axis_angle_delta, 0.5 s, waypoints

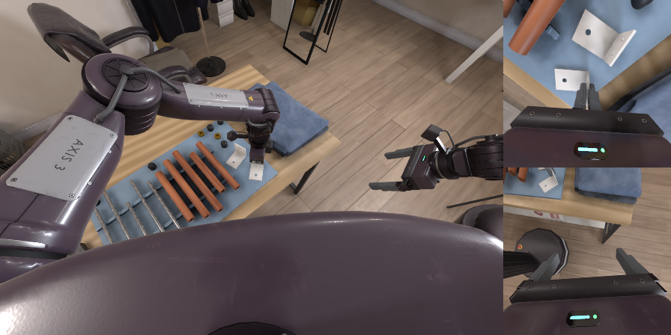R 299 -414 193, 35 35 -87, 71 -71 0, 110. L 461 -82 50, 0 0 -100, 96 -27 0, 4. Base. Head -8 64. Camera 116 -12 689, 44 -6 -90, -14 -99 0

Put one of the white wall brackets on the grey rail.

right position: 0.0 0.0 0.0
left position: -0.1 0.6 3.7; rotation: 0.01 -0.01 1.00 7.8; gripper: 0.0
base: 0.0 0.0 0.0
